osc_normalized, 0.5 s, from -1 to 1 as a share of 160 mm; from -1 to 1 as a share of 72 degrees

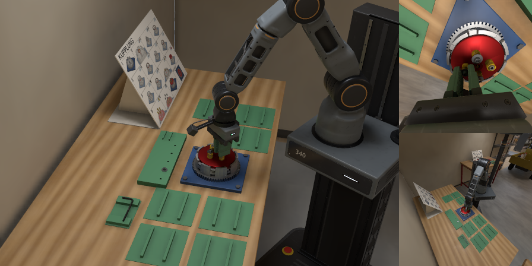R 329 -235 95, -1 1 -100, -27 -96 -1, 14. Base. Camera 1421 600 1088, -63 -54 -56, -67 74 4

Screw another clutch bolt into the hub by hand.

[0.001, 0.002, -0.001, 0.005, -0.009, 0.806, 0.71, 0.000, 0.000, 0.000]
